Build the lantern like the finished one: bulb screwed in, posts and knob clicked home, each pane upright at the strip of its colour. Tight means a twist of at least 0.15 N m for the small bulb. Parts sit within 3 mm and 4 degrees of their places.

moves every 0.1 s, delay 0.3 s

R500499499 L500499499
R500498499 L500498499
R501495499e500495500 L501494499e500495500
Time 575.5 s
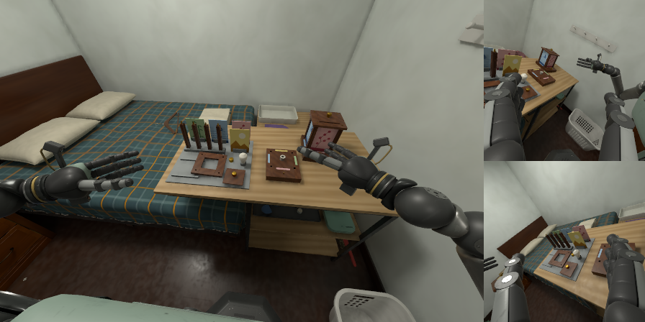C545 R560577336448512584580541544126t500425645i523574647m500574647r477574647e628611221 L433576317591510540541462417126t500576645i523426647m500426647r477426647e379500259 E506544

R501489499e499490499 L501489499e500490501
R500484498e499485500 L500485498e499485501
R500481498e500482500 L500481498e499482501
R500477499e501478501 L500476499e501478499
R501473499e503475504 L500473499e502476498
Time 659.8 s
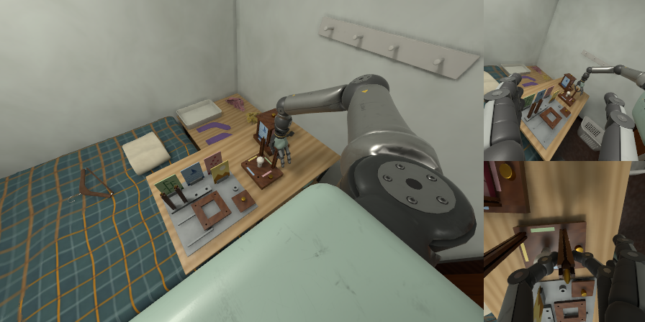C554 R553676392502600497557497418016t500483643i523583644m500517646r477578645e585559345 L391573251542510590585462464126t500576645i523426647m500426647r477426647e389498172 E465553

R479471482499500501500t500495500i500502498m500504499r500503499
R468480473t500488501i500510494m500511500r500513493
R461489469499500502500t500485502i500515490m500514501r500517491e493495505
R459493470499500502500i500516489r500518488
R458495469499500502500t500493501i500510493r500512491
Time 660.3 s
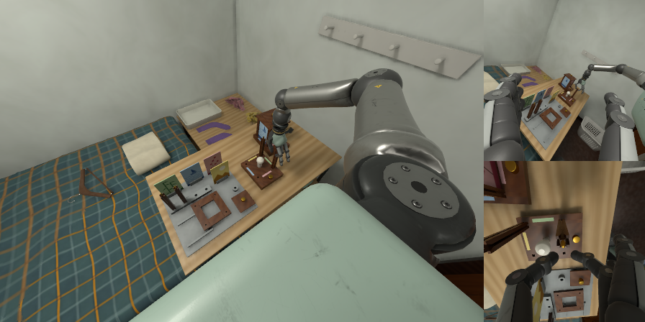C554 R544665385501600496557497418024t500479643i523584642m500521646r477581644e589555344 L391573251542510590585462464126t500576645i523426647m500426647r477426647e388497172 E465553

R458496469499500502500i500507494m500502500r500505496
R458496471499500503500i500504496
R457496473498500503500t500499500i500503497
R456496475498500502500r500504496e472500509
R454496476499500503500r500504496e468499510
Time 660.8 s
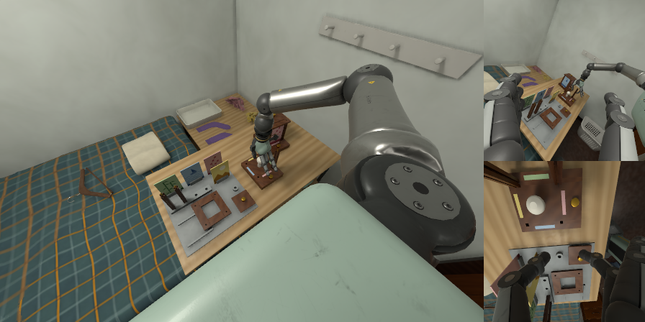C554 R521662369497600495557498418045t500468645i523599633m500531646r477597634e582554347 L391573251542510590585462464126t500576645i523426647m500426647r477426647e389497172 E465553

R454496477499500503500
R454496478499500503500
R455495479499500503500
R455495480498500503500
R454496481
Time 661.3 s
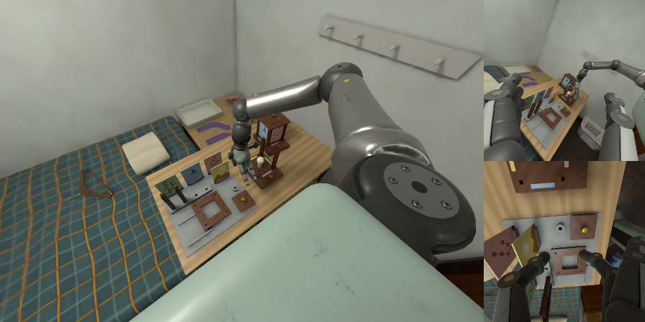C554 R496660357492599493557498418046t500467645i523599632m500531646r477598633e566555352 L391573251542510590585462464126t500576645i523426647m500426647r477426647e389497172 E465553

R452496482499500503500
R451496484499500503500e459502499
R452496485499500503500e458500497
R452495487
R451496489499500502500
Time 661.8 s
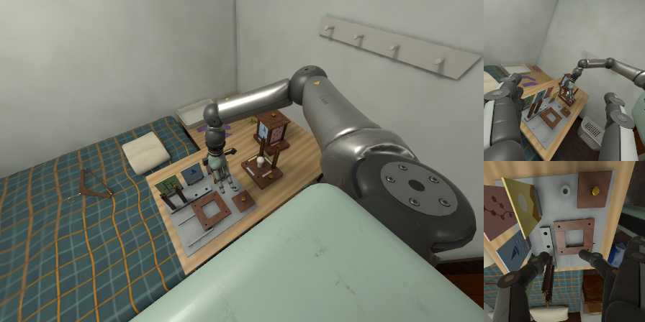C554 R469658347488599490557499418046t500467645i523599632m500531646r477598633e545557353 L392573251542510590585462464126t500576645i523426647m500426647r477426647e389497172 E465553

R451497490499500503500
R451498491
R456502491500500502500
R462506492500500502500
R475510494
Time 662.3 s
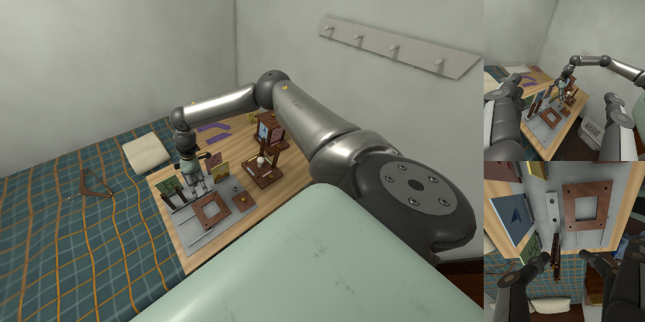C554 R441657342485598489557499418046t500467645i523599632m500531646r477598633e521559348 L392574251542510590585462464126t500576645i523426647m500426647r477426647e389497172 E465553

R488513496500500501500
R498510498
R501504499500500501500
R502500500
hold
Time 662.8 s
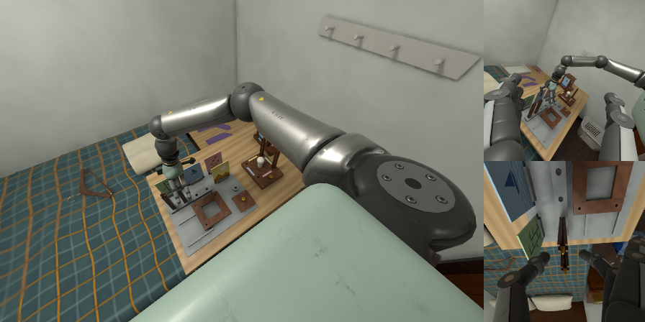C554 R429662339483598488557500418046t500467645i523599632m500531646r477598633e510563343 L392573251542510590585462464126t500576645i523426647m500426647r477426647e390497172 E465553

hold
R501502499t500503500m500496500
R500508500t500507500m500493500
R499514500t500510500m500490500
R498518498t500512500m500489500
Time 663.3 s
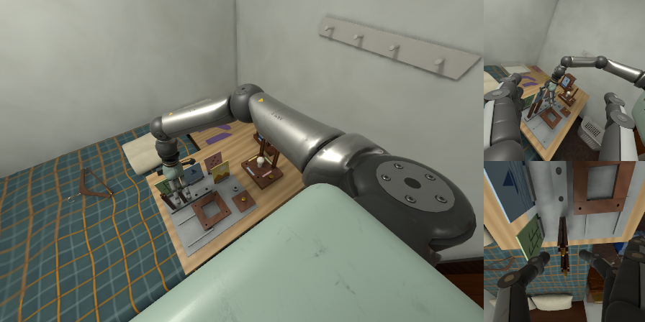C554 R429663339483598488557500418045t500468645i523599632m500531646r477598633e510564343 L392573251542510590585462464126t500576645i523426647m500426647r477426647e389497172 E465553

R498517497t500512500m500488500
R499514498m500492500
R500508499t500511497i500502498m500484494r500503498
Rt500523489i500499500m500465480r500501500
Rt500535478i500497503m500451461r500497502
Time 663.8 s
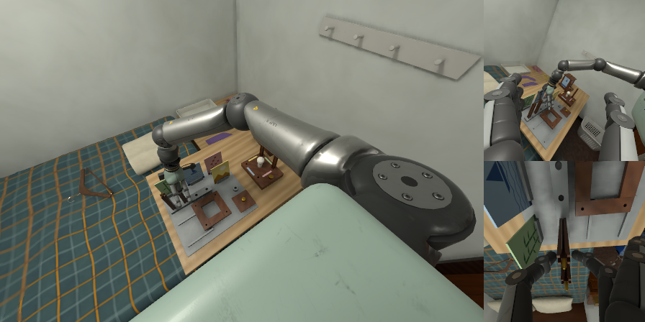C554 R427672339483598488557500418018t500481645i523599632m500517647r477598633e507569340 L392573251542510590585462464126t500576645i523426647m500426647r477426647e389497172 E465553

Rt500536477i500495504m500451460r500493505
Ri500495503m500451460r500493506
Ri500495503r500496503
Ri500495503r500499501
R501493499i500493504r500499501
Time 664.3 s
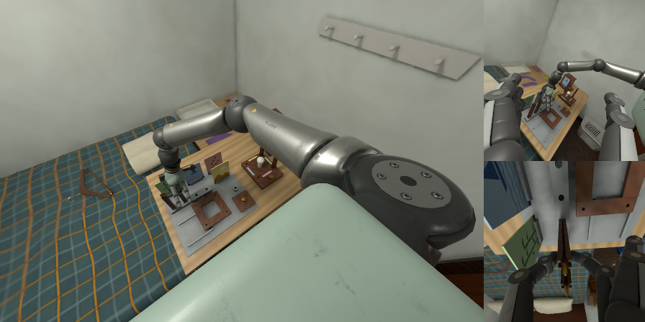C554 R427673339483598488557500418012t500484643i523593637m500514645r477591639e506570339 L392573251542510590585462464126t500576645i523426647m500426647r477426647e389497172 E465553

R501485500
R510479503500503500500i500493504
R523476507500508499500i500494503r500499500
R536480513500513499500e534489519
R546487516499516498500i500496502r500499501e541492519
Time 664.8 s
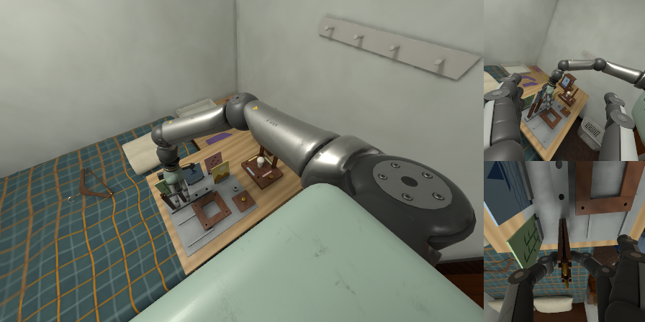C554 R429667339483598488555500417012t500485643i523585642m500514645r477589640e509567342 L392574251542509590585462464126t500576645i523426647m500426647r477426647e390497172 E465553

R551493517499519498500i500496501r500495503e545495517
R552497517500521498500
R552498518500522498500r500498501
R550498517500523498500r500499500
R551498517500525498500r500499500
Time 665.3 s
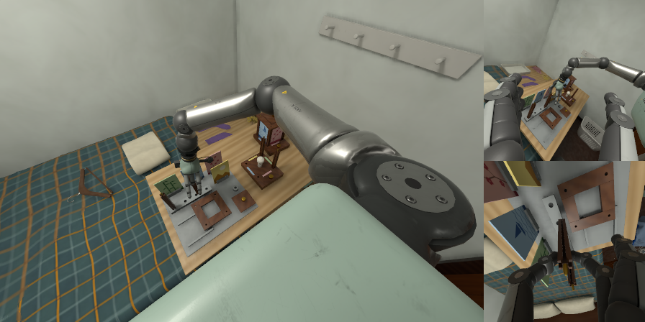C554 R452660347483598494526499403012t500485643i523577645m500514645r477585642e533562351 L392573251542510590585462464126t500576645i523426647m500426647r477426647e390497172 E465553

R550498517500525499500
R552498518500525500500r500496502
R551497518501525500500
R551498518500525500500e544495493
R551498517500525500500r500497501
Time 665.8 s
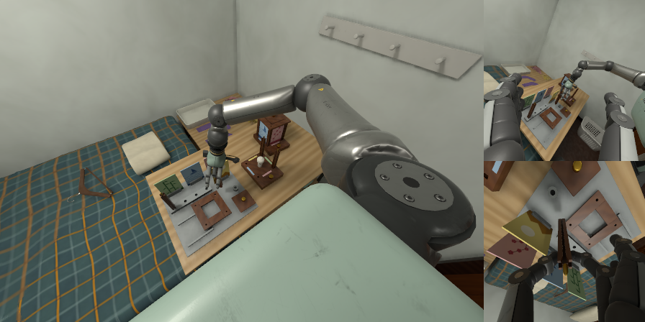C554 R479660357483599502480498402012t500485643i523577645m500514645r477583643e559563352 L392573251542510590585462464126t500576645i523426647m500426647r477426647e390497172 E465553

R550498518501524501500
R550498518501523501500
R550498518500521502500
R550500517500519502500
R546503515501517501500
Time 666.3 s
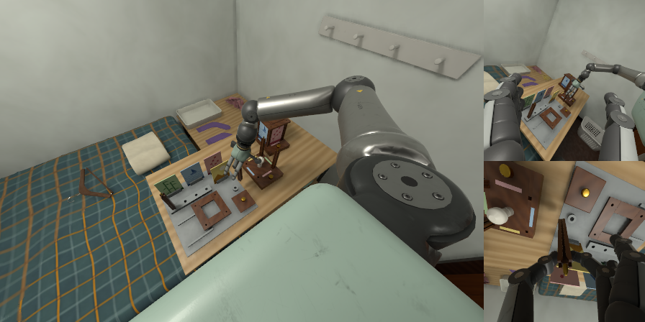C554 R506659367485598510438499421012t500485643i523577645m500514645r477578645e584561345 L391573251542510590585462464126t500576645i523426647m500426647r477426647e389497172 E465553

R540507514501514501500
R528512509500509501500
R513514504500505501500
R504511501
R500504500
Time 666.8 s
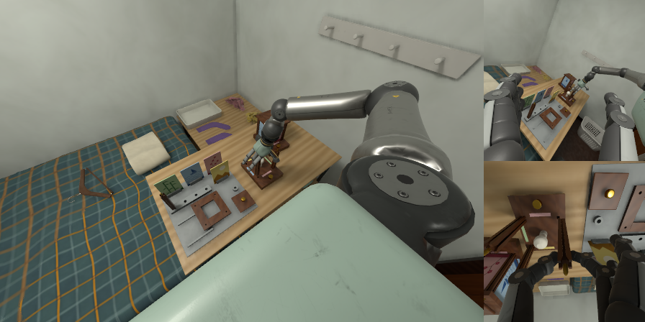C554 R528662375485598515419497442012t500485643i523577645m500514645r477578645e599560337 L391573251542510590585462464126t500576645i523426647m500426647r477426647e388497172 E465553

hold
hold
hold
hold
hold
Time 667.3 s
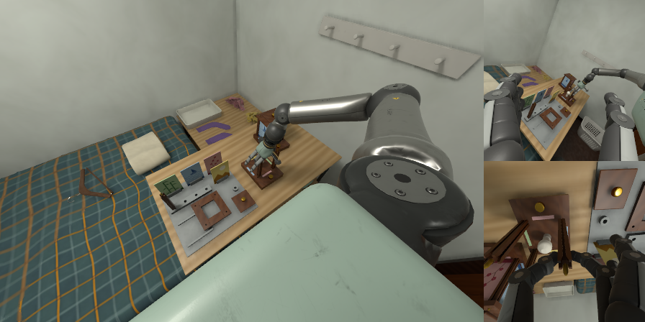C554 R530665375485598515418496443012t500485643i523577645m500514645r477578645e600561336 L391573251542510590585462464126t500576645i523426647m500426647r477426647e389497172 E465553

R500501499501499501500
R500504498
R500505498501499501500
R500504499
R501504499
R501504499
